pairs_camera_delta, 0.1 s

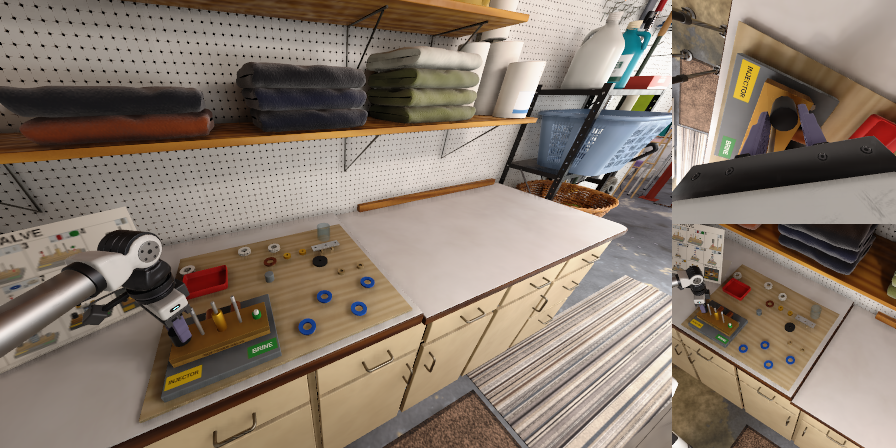R -352 237 500, 0 86 50, -87 -24 42, 39. Base. Camera 557, 0 -86 -51

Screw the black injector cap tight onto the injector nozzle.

position x=+0 y=-1 z=-1 rotation rx=+0.5 ry=-24.5 rz=-14.5 | base forward=+0 left=+0 turn_left=+0.0
